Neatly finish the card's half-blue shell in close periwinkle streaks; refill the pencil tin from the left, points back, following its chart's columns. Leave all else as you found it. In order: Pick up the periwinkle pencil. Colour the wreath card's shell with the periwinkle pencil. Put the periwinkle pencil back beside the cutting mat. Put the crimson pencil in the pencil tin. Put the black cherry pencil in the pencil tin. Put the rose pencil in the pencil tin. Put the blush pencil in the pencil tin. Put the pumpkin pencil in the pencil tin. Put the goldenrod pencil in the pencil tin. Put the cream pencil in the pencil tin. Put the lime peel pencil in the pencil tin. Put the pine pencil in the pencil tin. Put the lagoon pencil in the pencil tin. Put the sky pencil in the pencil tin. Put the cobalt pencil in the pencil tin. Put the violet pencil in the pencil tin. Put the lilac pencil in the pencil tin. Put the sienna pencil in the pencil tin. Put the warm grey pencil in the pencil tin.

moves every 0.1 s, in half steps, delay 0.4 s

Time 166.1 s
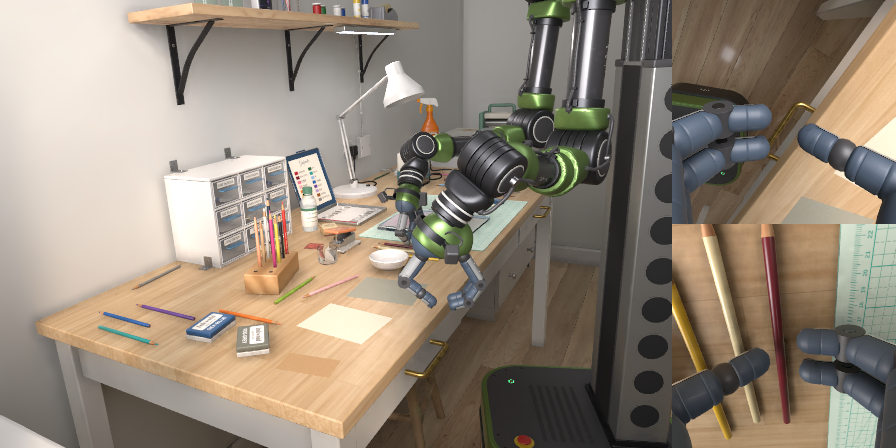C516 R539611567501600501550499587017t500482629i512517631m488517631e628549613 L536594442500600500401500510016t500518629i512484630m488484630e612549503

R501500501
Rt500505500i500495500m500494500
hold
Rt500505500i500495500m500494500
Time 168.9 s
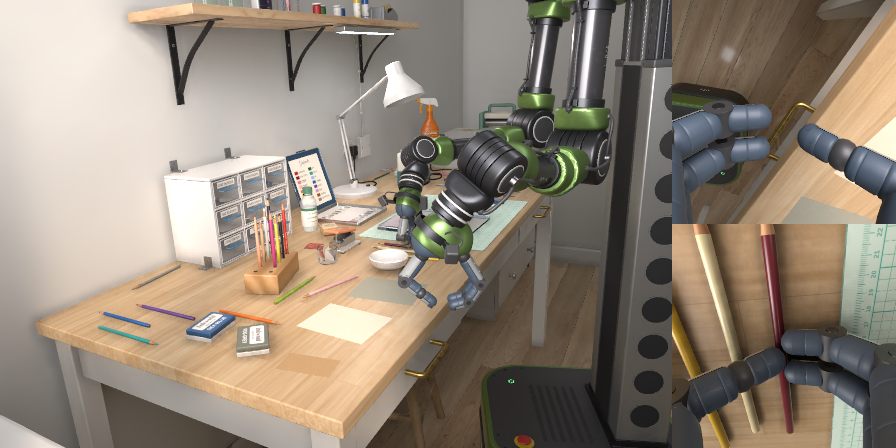C516 R539612567500600500550499587000t500492629i512507631m488507631e628549613 L536594442500600500401500510016t500518629i512484630m488484630e612549502

hold
R503500503
R503496503
R501490501
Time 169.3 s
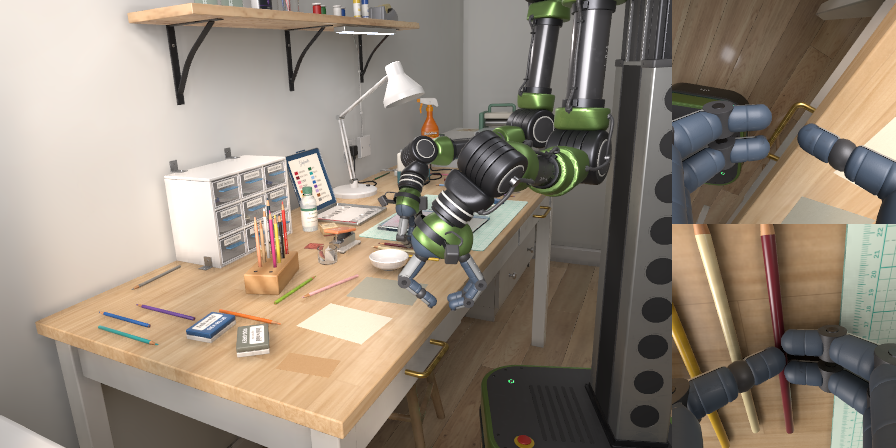C516 R539612567500600500550499587000t500492629i512507631m488507631e628549613 L536594442500600500401500510016t500518629i512484630m488484630e612549502

R501484501
R503476500
R503470503
R498468510i500487492m500485490
R491472522
R476472550
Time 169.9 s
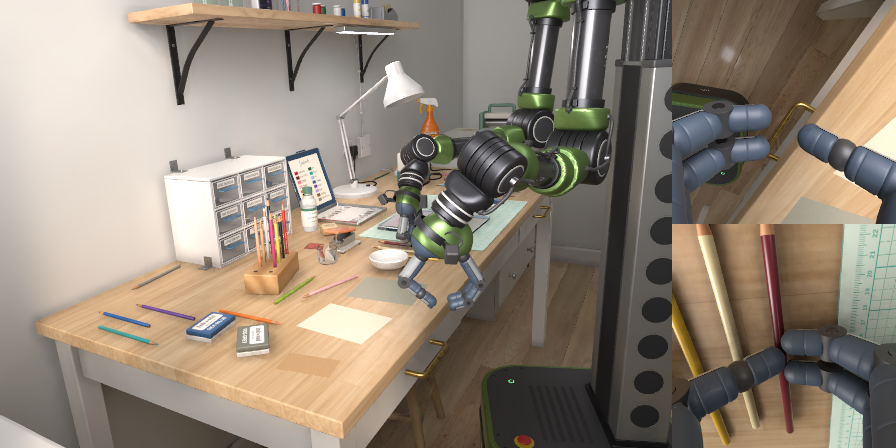C516 R539610568500600501550499587000t500492629i512507631m488507631e629549613 L536594442500600500401500510016t500518629i512484630m488484630e612549502

R461472578501500499500
R442470607506500497500
R426470625509500495500
R413472635509500492500
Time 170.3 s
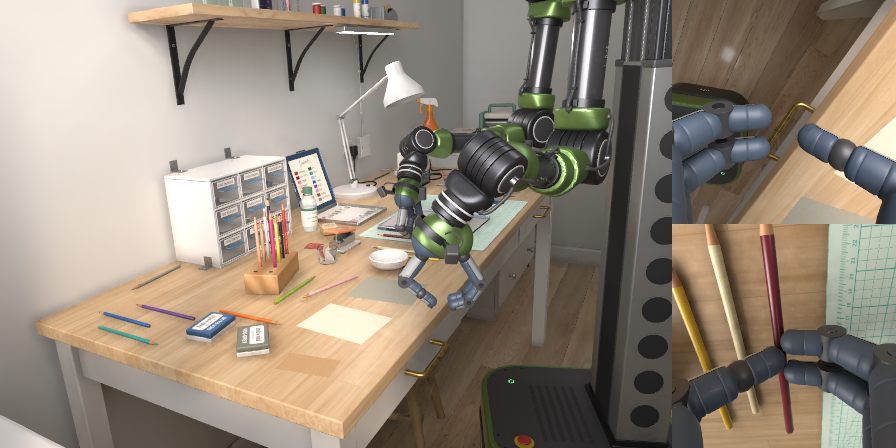C516 R538606571500600500550499587000t500492629i512507631m488507631e628549613 L536594442500600500401500510016t500518629i512484630m488484630e612549502

R405474638504502493500
R399478637493502498500
R399484637481502507500
R402494638471500516500
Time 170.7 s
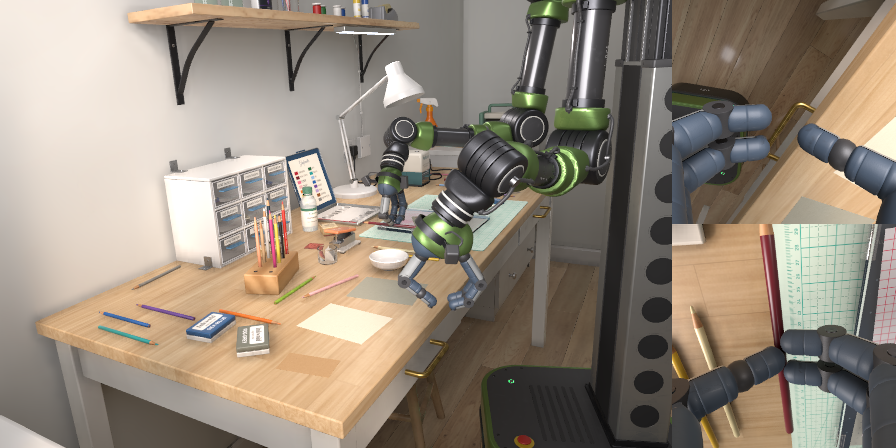C516 R527601589503600504550495587000t500492629i512507631m488507631e619547614 L536594442500600500401500510016t500518629i512484630m488484630e612549502

R410504638468500522500
R419512632473500523500
R429520620478502521500
R445526596485502517500
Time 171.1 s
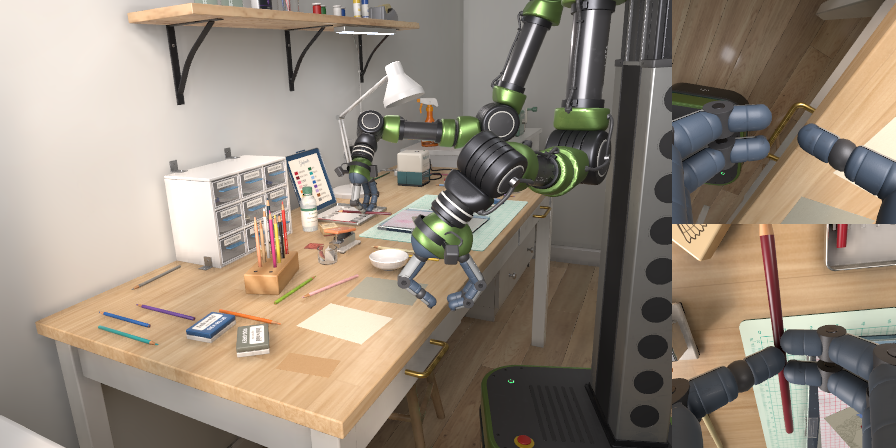C516 R509599611502600496550503586000t500492629i512507631m488507631e603543620 L536594442500600500401500510016t500518629i512484630m488484630e612549503

R461530573
R478526546497500506500
R488522525
R496514510499500501500
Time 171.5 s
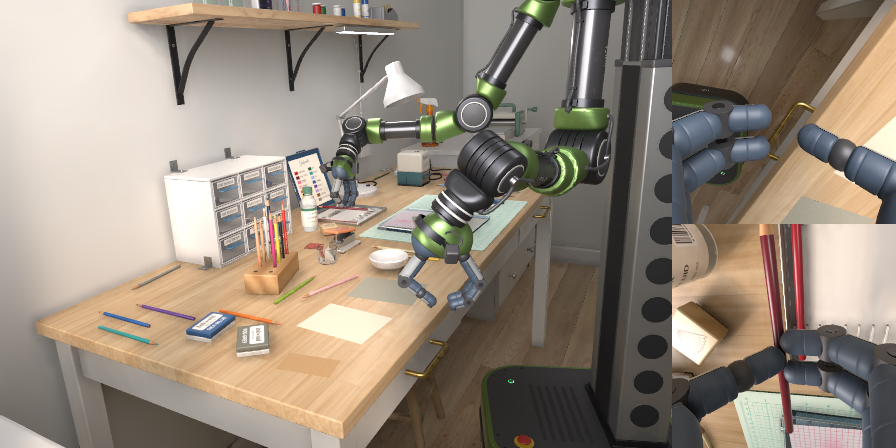C516 R496602631490598481549521584000t500492629i512507631m488507631e592536631 L536594442500600500401500510016t500518629i512484630m488484630e612549503

hold
hold
R503498500
hold
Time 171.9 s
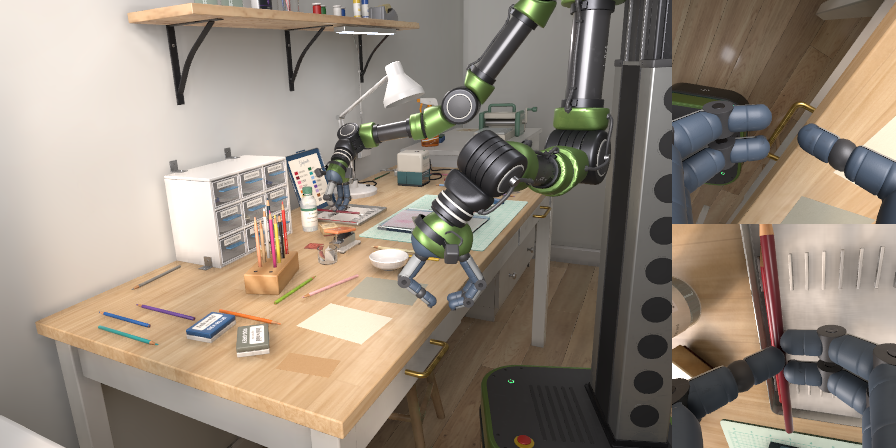C516 R493606637488597479549524584000t500492629i512507631m488507631e586532635 L536594442500600500401500510016t500518629i512484630m488484630e612549503

hold
R504506499
R504516499
R504522499
R504524499
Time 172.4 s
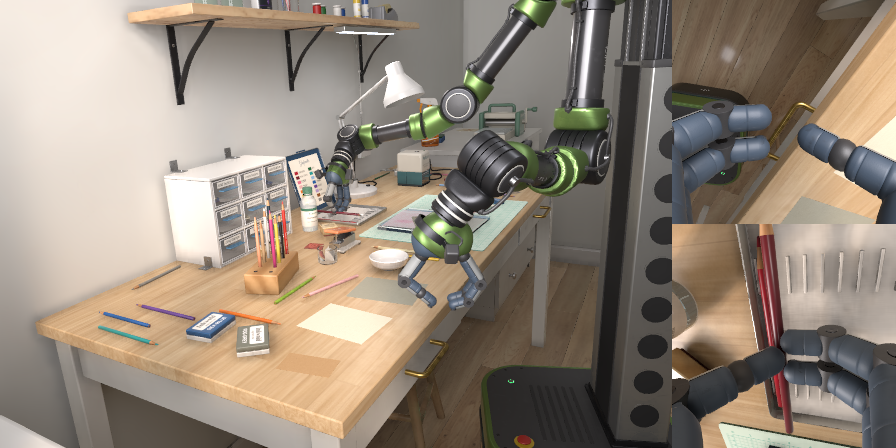C516 R493606637488597479549524584000t500492629i512507631m488507631e586532635 L536594442500600500401500510016t500518629i512484630m488484630e612549503

R504518499
R504514499500502500500i500488492m500485489
R501508499
Rt500511493i500491494m500488492
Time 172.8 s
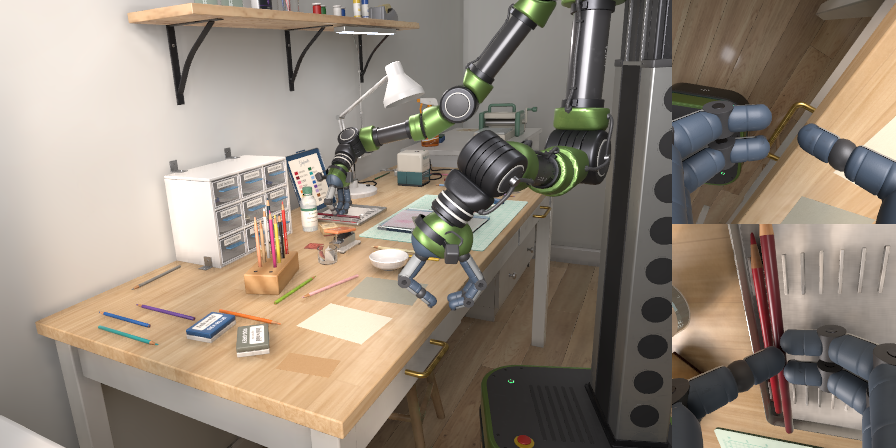C516 R493609637488597479549524584000t500492629i512507631m488507631e585531636 L536594442500600500401500510016t500518629i512484630m488484630e612549503

Rt500504498i500497498m500496497
R503500500t500499500i500501500m500501500
Rt500498500i500502500m500502500
Rt500496500i500504500m500504500
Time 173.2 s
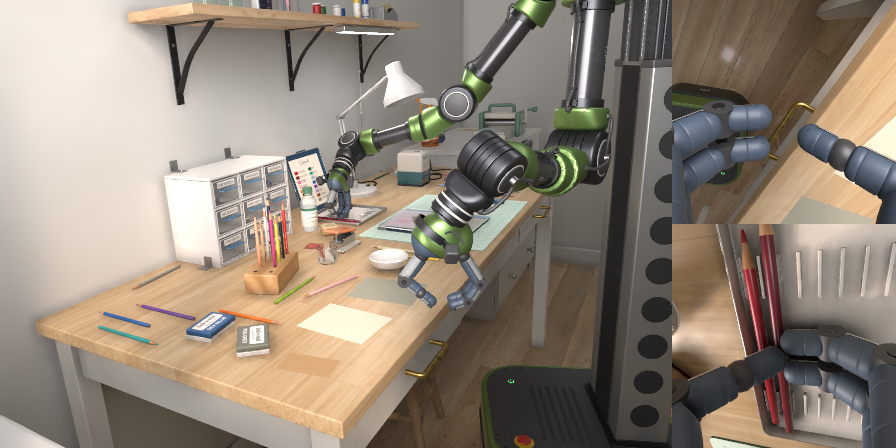C516 R493611637488597479550524583000t500492629i512507631m488507631e585531636 L536594442500600500401500510016t500518629i512484630m488484630e612549503

Rt500492500i500508500m500508500
Rt500494500i500506500m500506500
Rt500497500
hold
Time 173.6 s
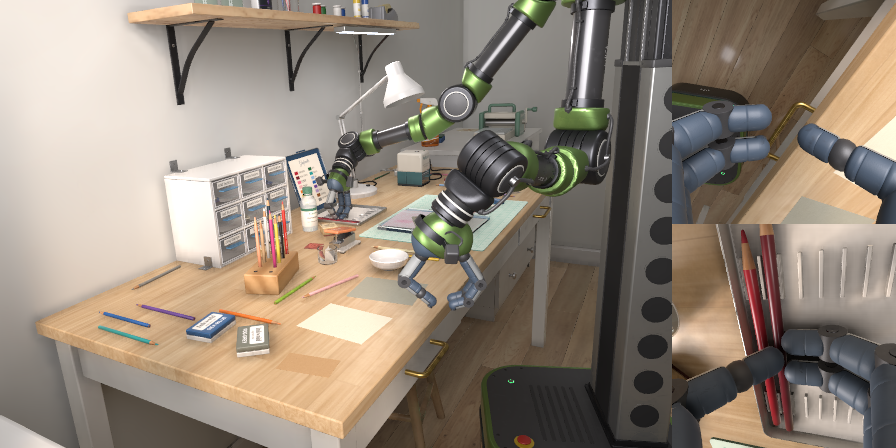C516 R493612637488597479550524583002t500490629i512509631m488508631e585531636 L536594442500600500401500510016t500518629i512484630m488484630e612549503

hold
Ri500500499m500500499
hold
hold
hold
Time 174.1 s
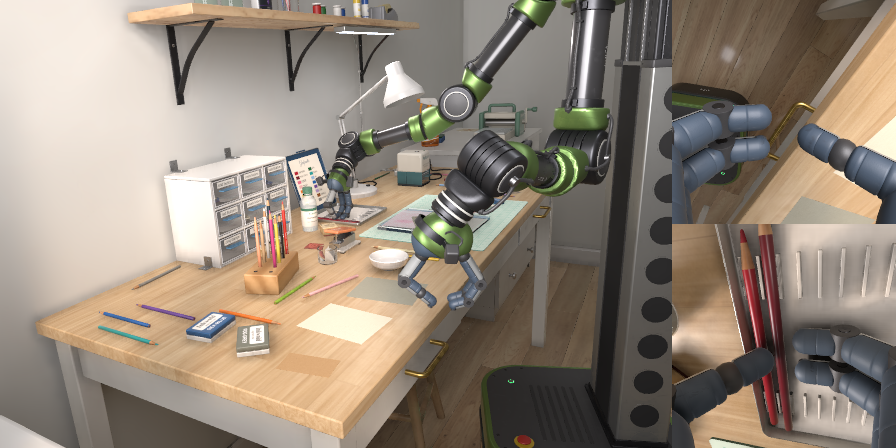C516 R493612637488597479550524583012t500485629i512514631m488514631e585531636 L536594442500600500401500510016t500518629i512484630m488484630e612549503

R501498499 L501496501
R503488497 L500486500500502500500
R507476496t500497500i500503500m500503500 L494474497500508500500
R522460488 L483464491501522499500
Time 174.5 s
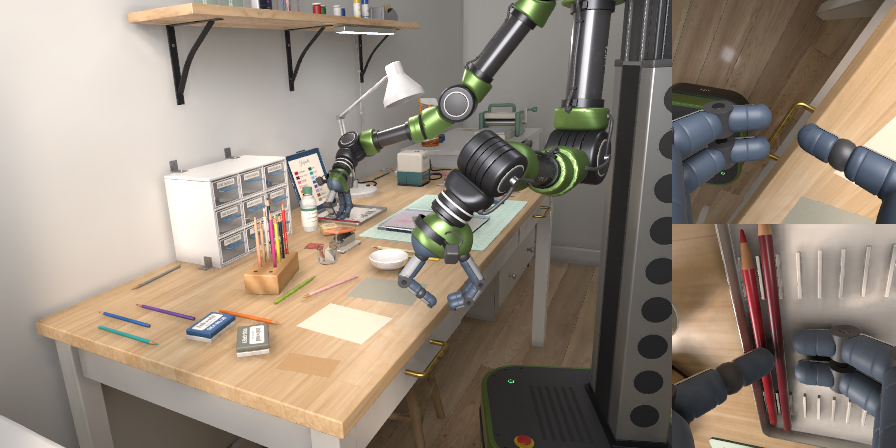C516 R493612637488597479550524583012t500485629i512514630m488514630e585531636 L536594442500600500401500510016t500518629i512484630m488484630e612549503

R543448478t500498500 L469456488501540499500
R579448467 L464448488501550499500
R611456460 L465444489500554500500
R642470467499502501500 L473448492500544500500
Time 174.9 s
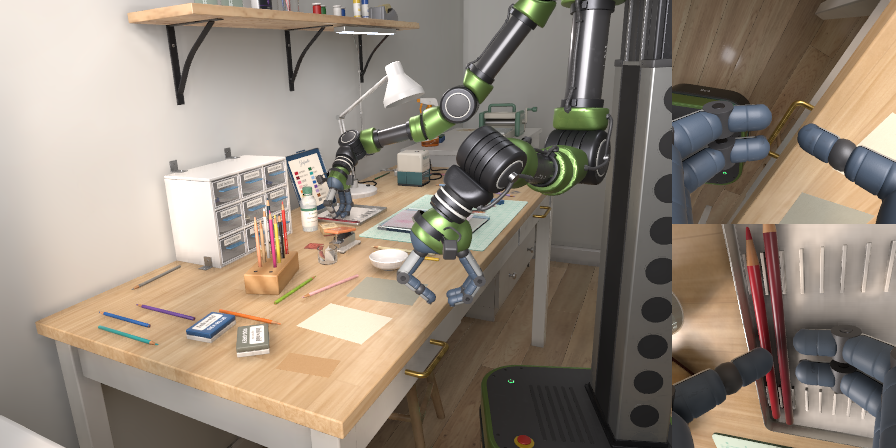C516 R494609636488597479550524583016t500483629i512516630m488516630e588533635 L535591441500600500401500514016t500518629i512484630m488484630e610549501

R659484481497506503500 L480458494499532501500
R670494507493514504500 L489476497499518501500
R670498534490520507500 L494494500
R662496564488526508500
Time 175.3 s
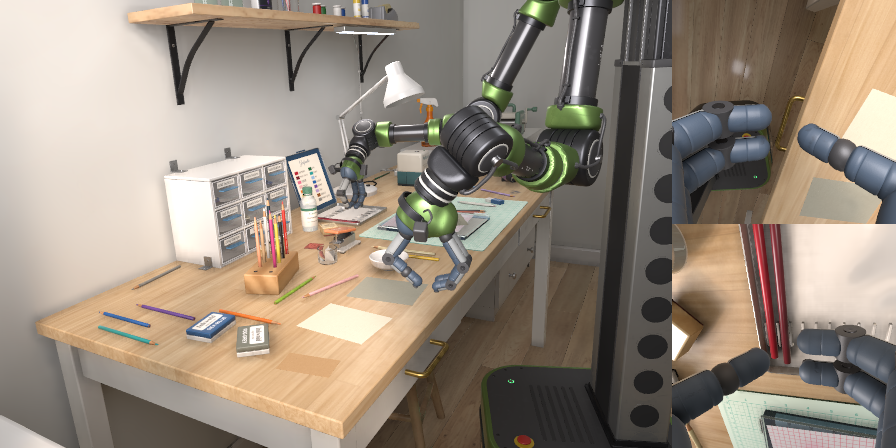C516 R509601631488597479550524583018t500482629i512517630m488517630e606543628 L529583439501600500409501541016t500518629i512484630m488484630e602547493

R649494590488530511500
R632486609491534514500
R616480625494536514500
R600470637498538516500
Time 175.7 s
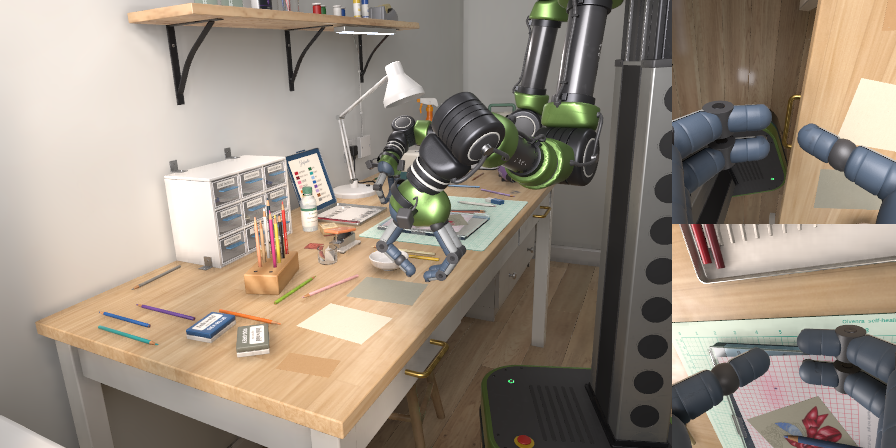C516 R537600634482596477557530577018t500482629i512517630m488517630e632549619 L527580439500600500413501549016t500518629i512484630m488484630e600546491

R587464646502538514500
R574456653508538512500
R564448657512538510500
R554440658517538506500
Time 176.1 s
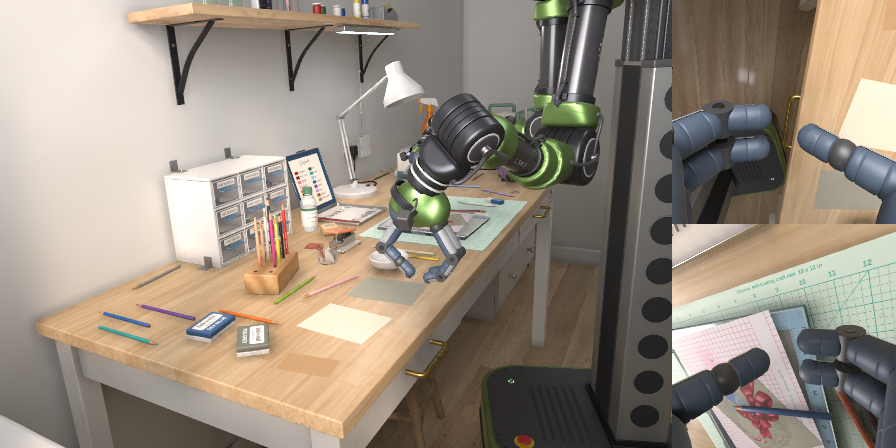C516 R556597653469592477568538563018t500482629i512517630m488517630e641549612 L527580439500600500413500549016t500518629i512484630m488484630e600546491

R547434660521540502500
R537428658524540496500
R531420655527538494500
R524414651529538489500
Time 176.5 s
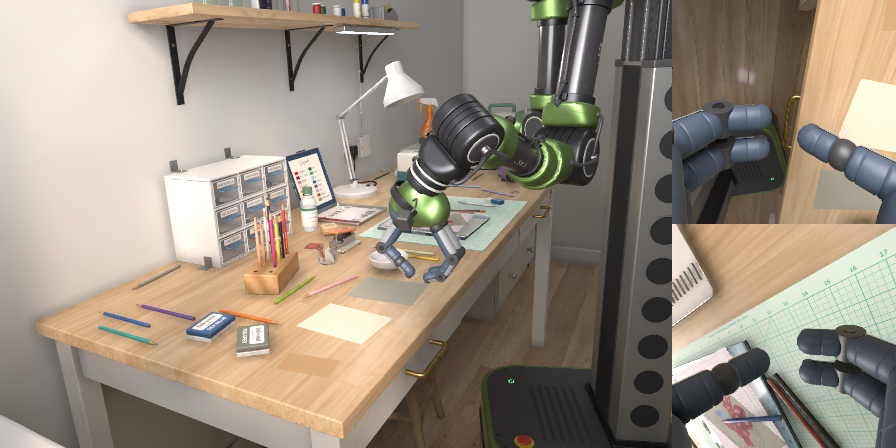C516 R567589679459591489577540549018t500482629i512517630m488517630e638549615 L527580439500600500413500548016t500518629i512484630m488484630e600546491

R520410643529536487500
R514414625529534484500
R510422606526530484500
R506440582522524485500
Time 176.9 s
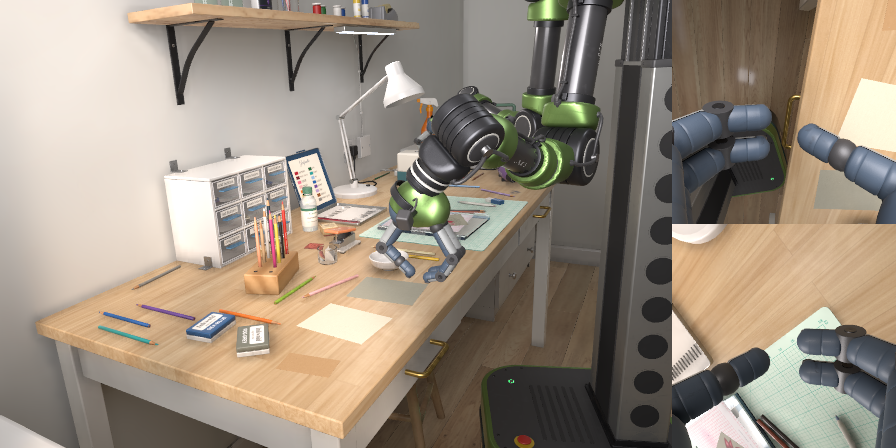C516 R572577705462592511587532536018t500482629i512517630m488517630e635549625 L527580439500600500413501548016t500518629i512484630m488484630e600546491

R504458562519520488500
R503482538512514492500
R502500520509508495500
R503508509
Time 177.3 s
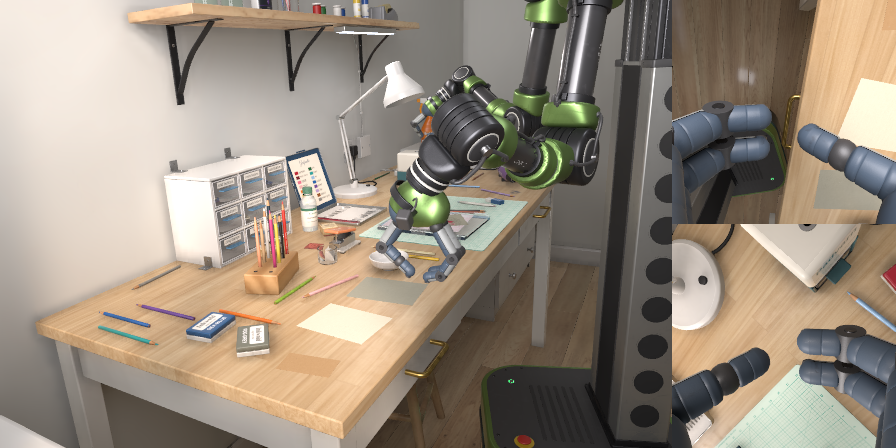C516 R574564724474592530595519524018t500482629i512517630m488517630e631547635 L527580439500600499413501548016t500518629i512484630m488484630e600546491

hold
hold
hold
hold
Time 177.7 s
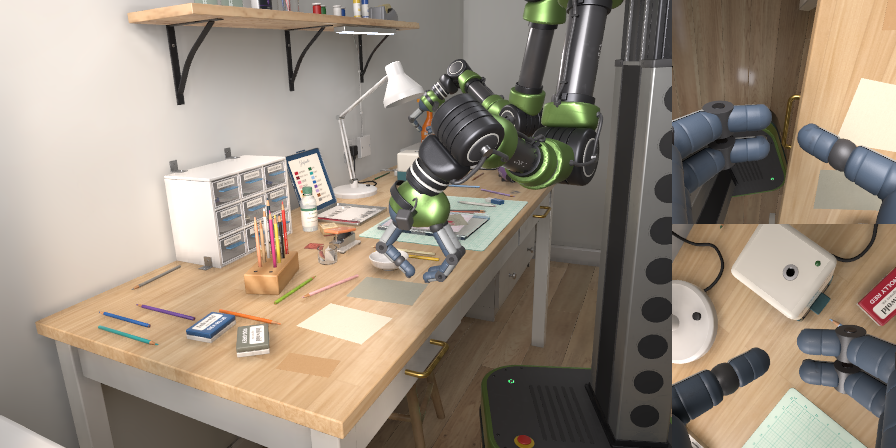C516 R574562729480591537597514519018t500482629i512517630m488517630e630547637 L527580439500600499413501548016t500518629i512484630m488484630e600546491

B501498496
B503492484
B506483466
L501496504500500500500 B508474450
B510468439
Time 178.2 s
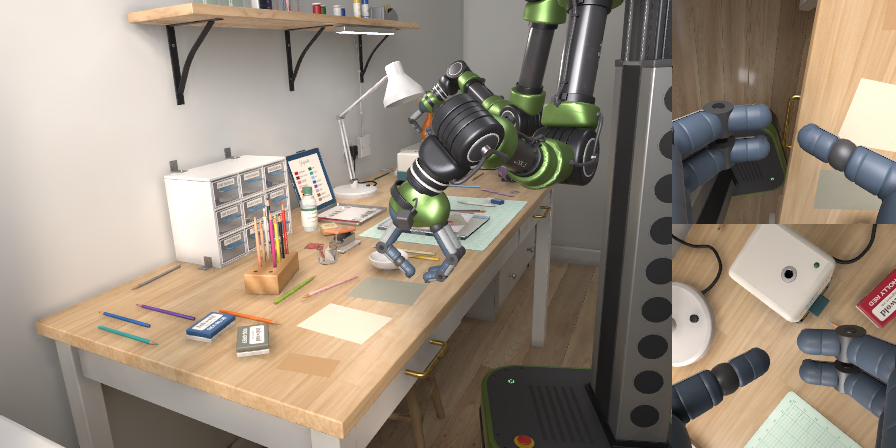C516 R575562730480591537597514519018t500482629i512517630m488517630e630547637 L527580440500600500413500549016t500518629i512484630m488484630e600546491

B511464433
B511464432
B510467437
B508474447
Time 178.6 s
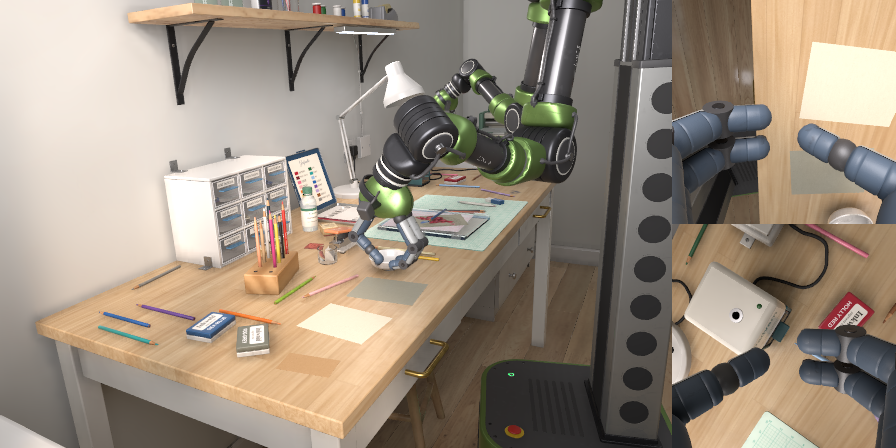C516 R596562748485591540599514506018t500482629i512517630m488517630e640547649 L511580466500600500420500560016t500518629i512484630m488484630e591546508

B506481462
B503490479
hold
hold
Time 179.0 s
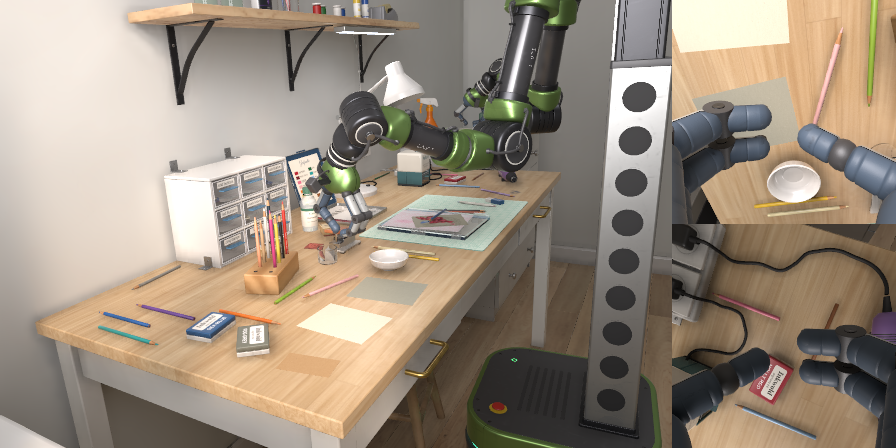C516 R631563769492591541598514488018t500482629i512517630m488517630e655547663 L496580508500600499432501573016t500518629i512484630m488484630e581546533

hold
hold
hold
hold
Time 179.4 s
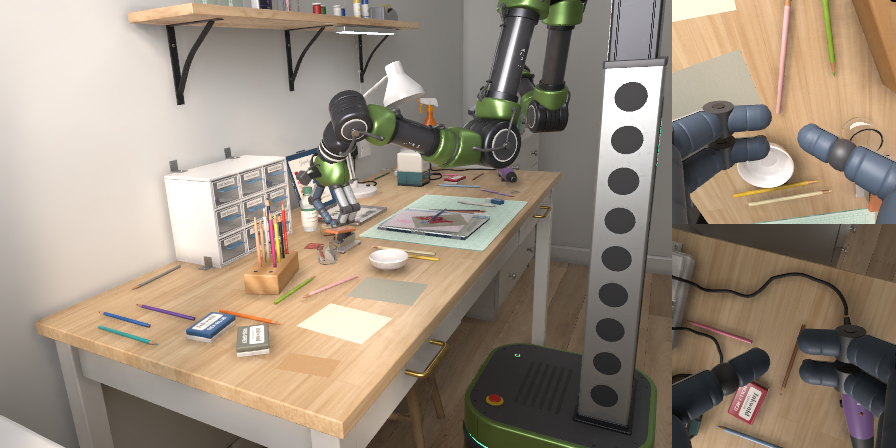C516 R638563771494591542598514484018t500482629i512517630m488517630e659547665 L493580515500600500435500576016t500518629i512484630m488484630e580546538

hold
hold
hold
hold
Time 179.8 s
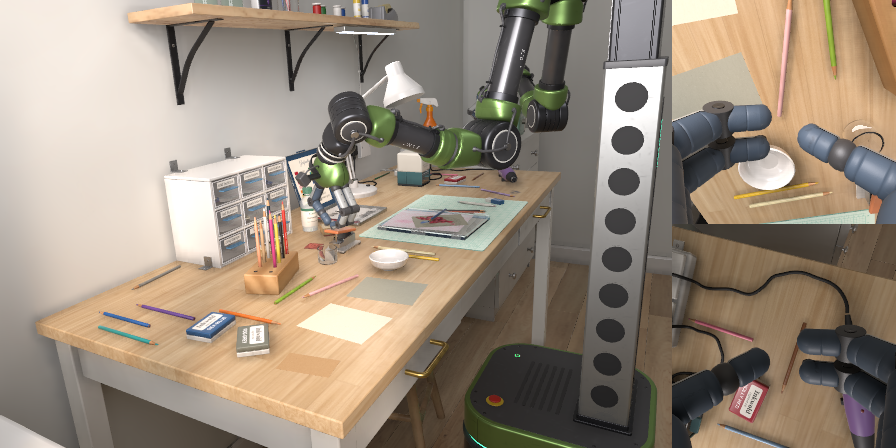C516 R638563771494591542598514484018t500482629i512517630m488517630e659547665 L493580515500600500435500576016t500518629i512484630m488484630e580546538

hold
hold
R501504499 L501504499
R501518499e500518500 L501518499e500518500
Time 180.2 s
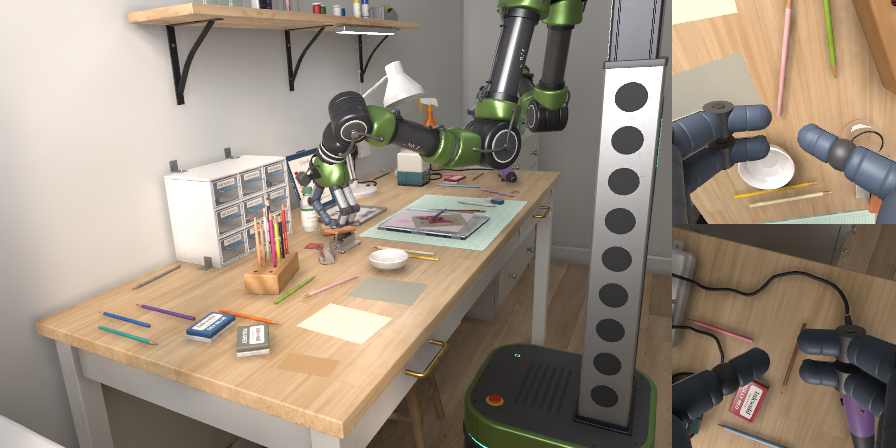C516 R638563771494591542598514484018t500482629i512517630m488517630e659547665 L493580515500600500435500576016t500518629i512484630m488484630e580546538

R501536499e500536500 L501536499e500536500
R501554499e500552500 L501554499e501552501
R501564499e500556497 L501564499e501556501
R501560499e500556497 L501560499e501556501
R501558499e499556499 L503558500e501556501
R503548500e500554503 L501548499e500556500
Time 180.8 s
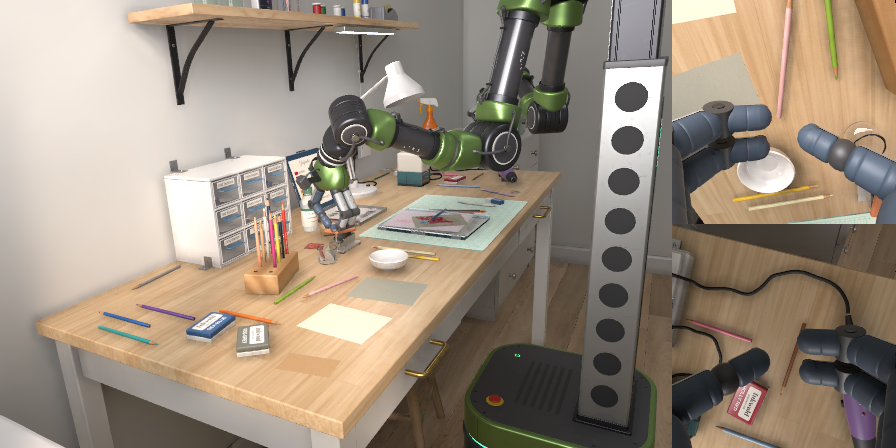C516 R638566771494591542598514484018t500482629i512517630m488517630e659551665 L493584515500600500435500576016t500518629i512484630m488484630e580550538

R503536500e500548506 L503536500e497550500
L500518500
hold
hold
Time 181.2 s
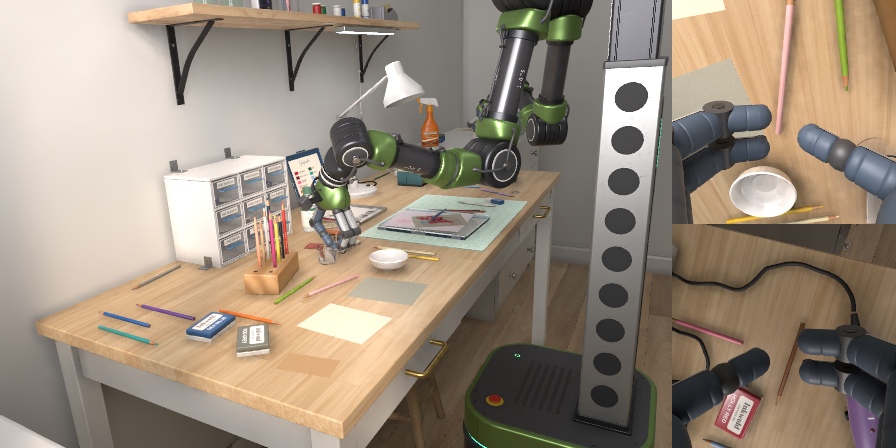C516 R638577771494591542598514484018t500482629i512517630m488517630e659560665 L493594515500600500435500576016t500518629i512484630m488484630e580560538

hold
R499494499
R493490498499496499500
R483500502496484496500
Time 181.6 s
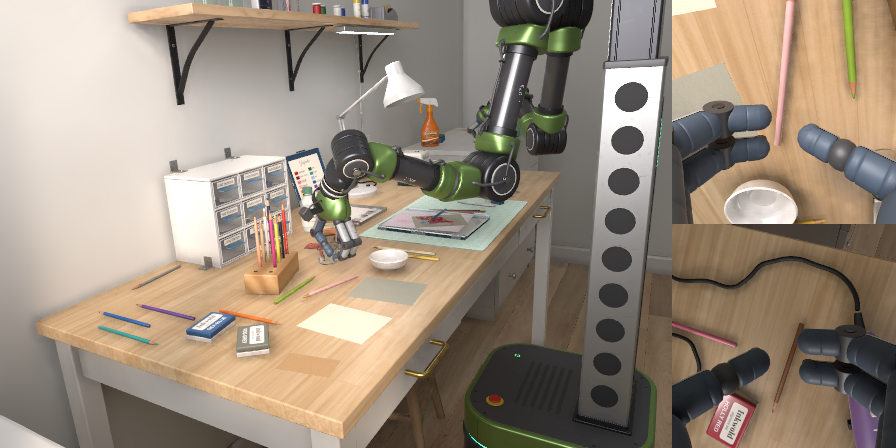C516 R638580771494591542598514484018t500482629i512517630m488517630e659564665 L493598515500600500435500576016t500518629i512484630m488484630e580564538

R472518508492472491500
R453546520486454486500
R438566531481440480500
R424580542478428474500
R420582546477424473500
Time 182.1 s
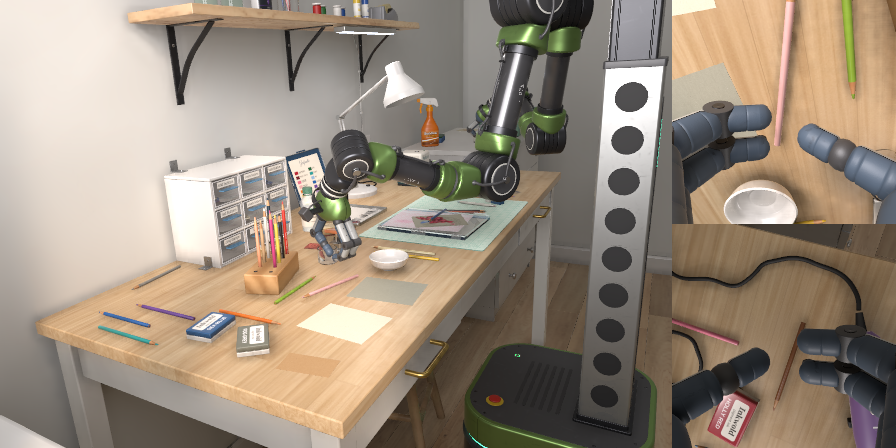C516 R636580771493591541599512488018t500482629i512517630m488517630e658563668 L493598515500600500435500576016t500518629i512484630m488484630e580564538

R415576545477422473500
R417566538477420473500
R422550525479422475500
R430536511482426478500
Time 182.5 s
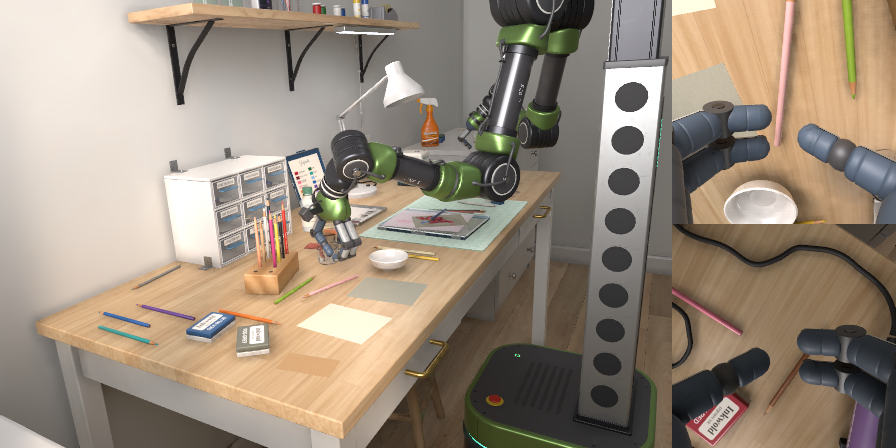C516 R626591777493596528598501521018t500482629i512517630m488517630e654557684 L493598515500600500435500576016t500518629i512484630m488484630e580564538

R444520496485434481500
R456510486489444486500
R472504482493460490500
R483506483494476494500
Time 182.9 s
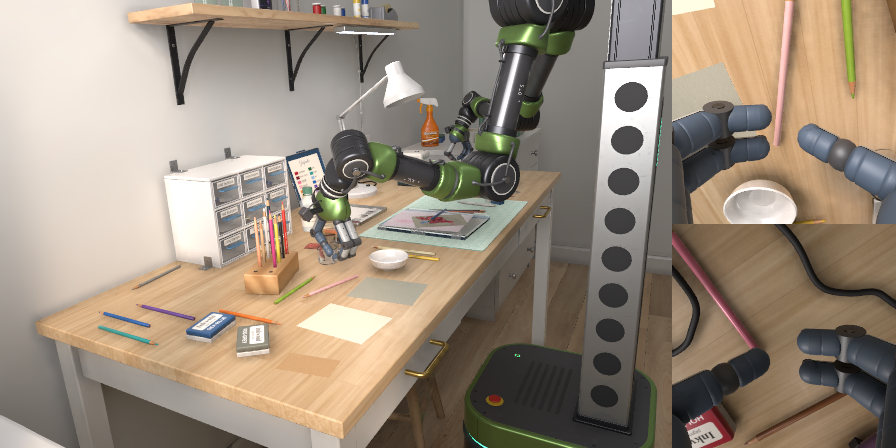C516 R612602783499599514578492562018t500482629i512517630m488517630e644544703 L493598515500600500435500576016t500518629i512484630m488484630e580564538

R495504489497488497500
hold
hold
hold
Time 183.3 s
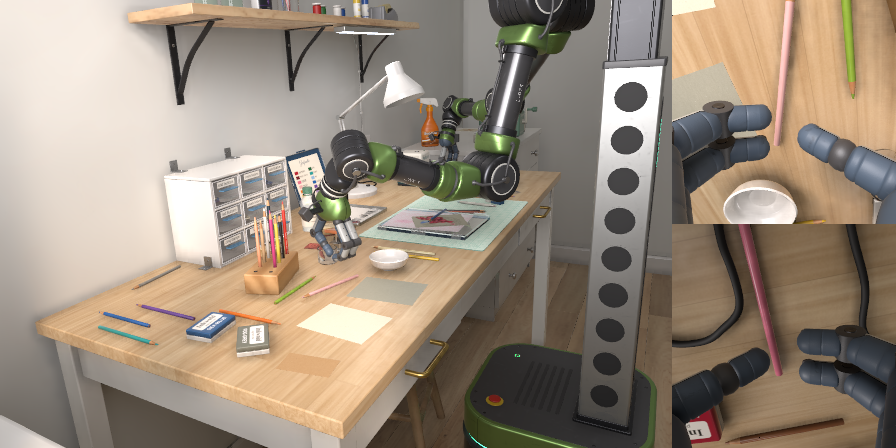C516 R605604781504600508554491583018t500482629i512517630m488517630e638537709 L493598515500600500435500576016t500518629i512484630m488484630e580564538

R504512496
R504524493500498500500
R504534493
R503534494
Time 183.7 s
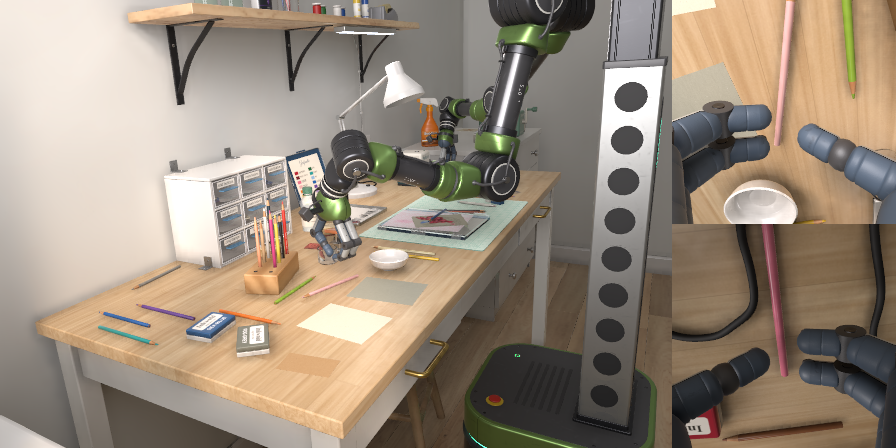C516 R605605780504600507551491585018t500482629i512517630m488517630e638537709 L493598515500600500435500576016t500518629i512484630m488484630e580564538

R503528497
R503520497
R503512497
R501506499
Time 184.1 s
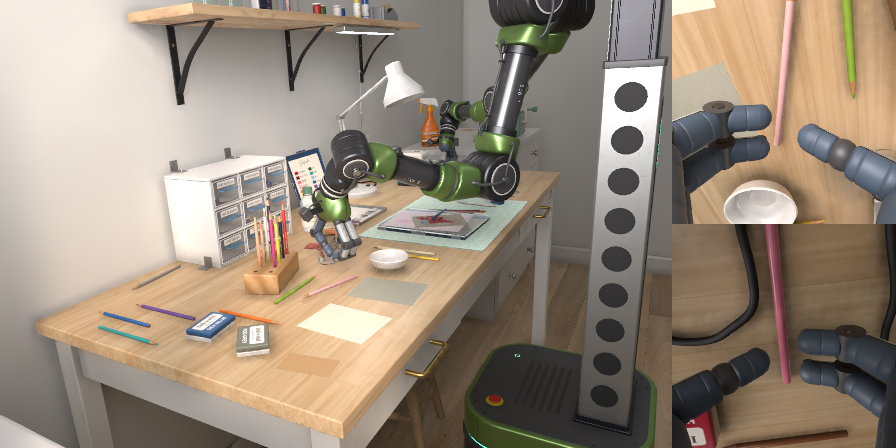C516 R605609779504600507551492586018t500482629i512517630m488517630e638537709 L493598515500600500435500576016t500518629i512484630m488484630e580564538

hold
hold
hold
Rt500504500i500496500m500496500
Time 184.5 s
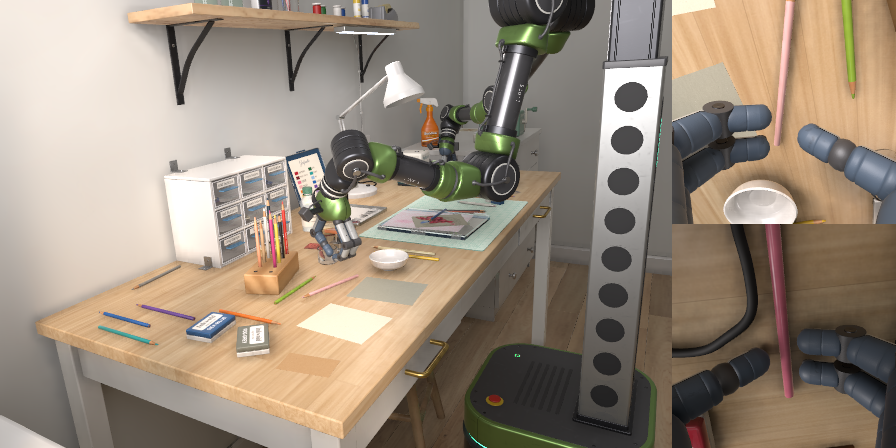C516 R606612779504600507551492586018t500482629i512517630m488517630e638536710 L493598515500600500435500576016t500518629i512484630m488484630e580564538

Rt500505500m500495500
Ri500495500
Rt500505500i500495500m500495500
Rt500505500i500495500m500495500
Rt500505500i500495500m500495500
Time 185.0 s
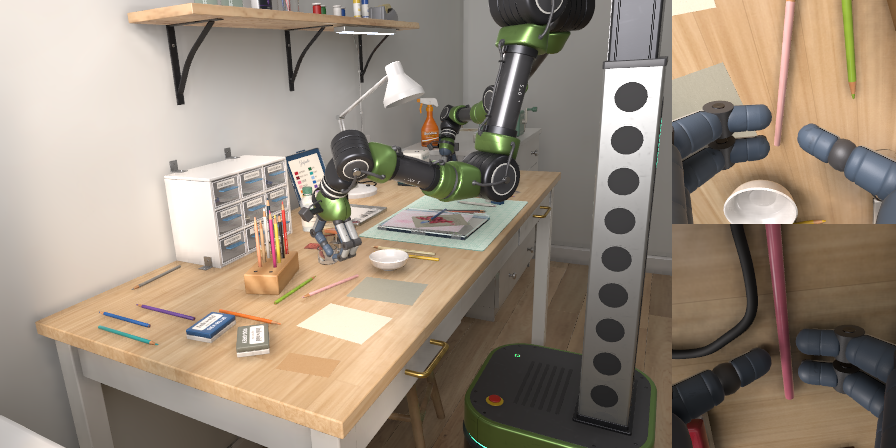C516 R605613779504600507551492586012t500485629i512514630m488514630e638536710 L493598515500600500435500576016t500518629i512484630m488484630e580564538

Rt500505500i500495500m500495500
Rt500500501i500500501m500499500
Rt500502498i500498498m500498498
hold
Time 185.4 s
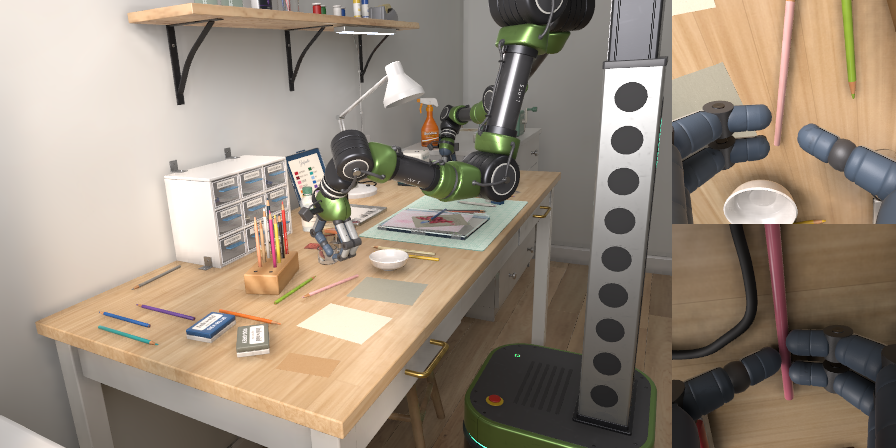C516 R605613779504600507551491586001t500491629i512509630m488509631e638536710 L493598515500600500435500576016t500518629i512484630m488484630e580564538

Rt500504498i500496498m500496498
R501502499
Rt500504499
R501504499t500504498i500496498m500495498
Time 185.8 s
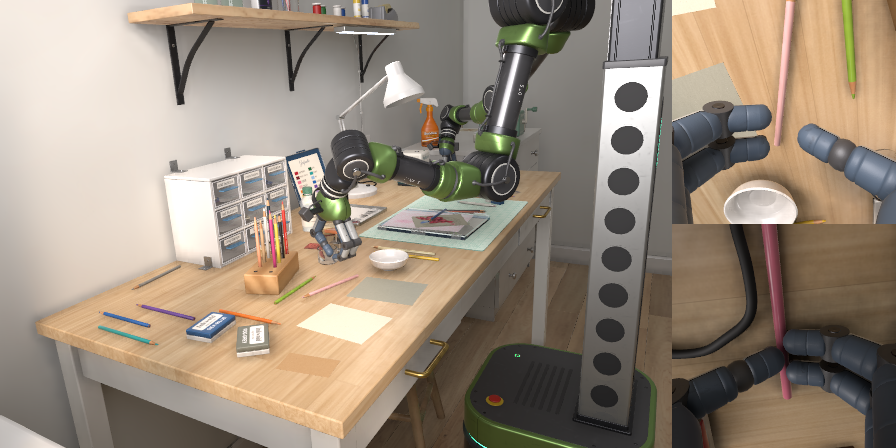C516 R605613779504600507551491586000t500492628i512508630m488508630e638536710 L493598515500600500435500576016t500518629i512484630m488484630e580564538

Rt500505498i500495498
hold
Rt500506497i500494497m500494497
hold
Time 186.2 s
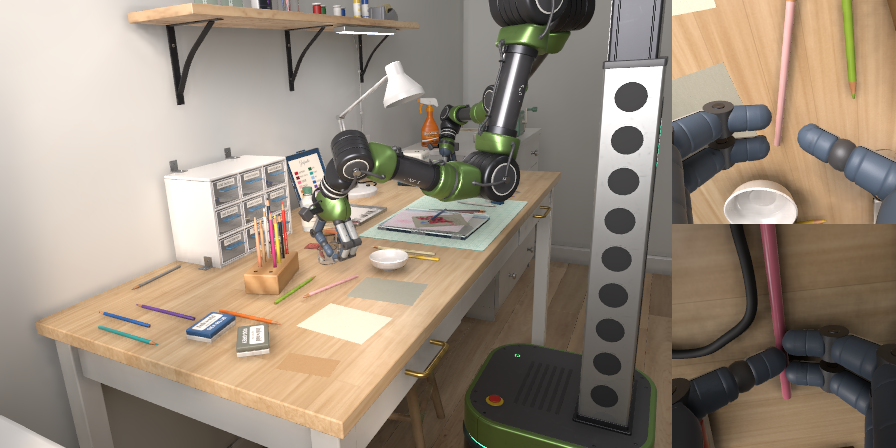C516 R605612779504600507551491586000t500493629i512508631m488508631e637536710 L493598515500600500435500576016t500518629i512484630m488484630e580564538

hold
Rt500507496i500493496m500493496
hold
Rt500508495i500492496m500492496
hold
Rt500509494i500491495m500491495
hold
hold
Rt500510493i500490494m500490494
hold
Rt500511493i500489494m500489494
hold
Rt500512492i500489493m500488493
hold
Rt500513491i500488493
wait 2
R501500499
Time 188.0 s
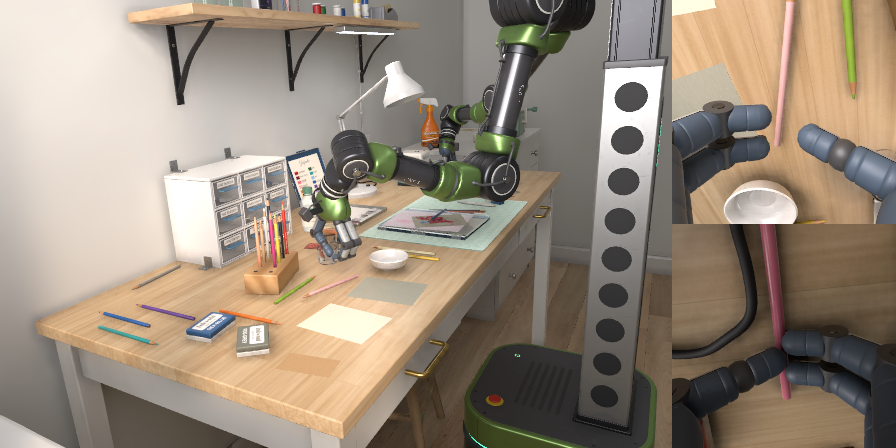C516 R605613779504600507551491586000t500493629i512508631m488508631e637536710 L493598515500600500435500576016t500518629i512484630m488484630e580564538

R501496499i500488492m500487492
R501490499
R501484499
R500474497
R503470497
R508470506504500499500
R518472519509500495500
R536466541519500488500
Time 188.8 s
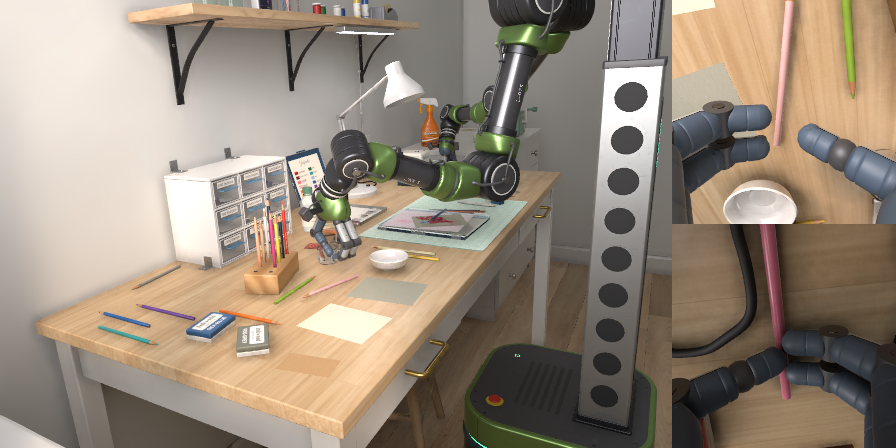C516 R605611779504600507551491586000t500493629i512508630m488508631e638537709 L493598515500600500435500576016t500518629i512484630m488484630e580564538

R552458555530500480500
R565450554542500469500
R570450539551500460500
R562452504555500456500
